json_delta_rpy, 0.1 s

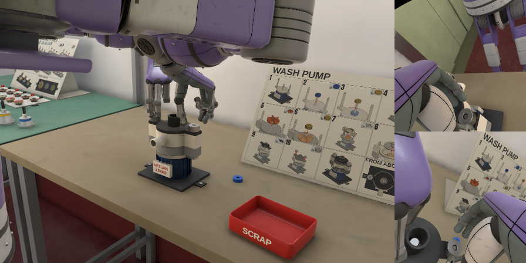R 469 -59 169, 0 0 -100, 94 -35 0, 37, tips 15 21 124, 23 73 125, 6 73 125, -10 40 66. L 468 64 169, 0 1 -100, 77 64 0, 37, tips 15 -21 124, 24 -73 125, 6 -73 125, -10 -40 66. Base. Camera -167 -525 416, 77 55 -33, 59 -81 3

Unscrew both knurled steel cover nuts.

{"right": {"position": {"x": -0.1, "y": -0.1, "z": -2.4}}, "left": {"position": {"x": 0.2, "y": 0.1, "z": -2.4}}}
